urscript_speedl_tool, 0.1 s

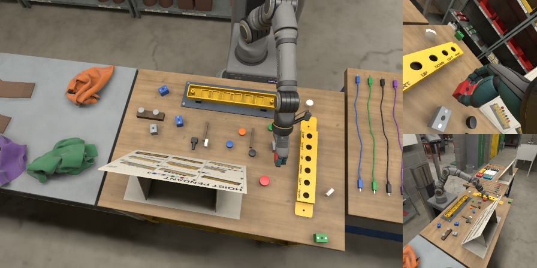R 205 960 308, 0 100 0, -11 0 -99, 30, tips 13 17 104, 20 60 105, 5 61 105. Base. Camera 1035, -6 92 38, 100 7 0

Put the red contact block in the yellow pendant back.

speedl(in_tool([-0.003, -0.003, -0.002, 0.00, 0.00, 0.00]), a=5)
rq_move(206)
set_thumb([0.000, 0.000, 0.000])
set_index([0.000, 0.000, 0.000])
set_middle([0.000, 0.000, 0.000])
set_base([-0.192, -0.189, -0.01])
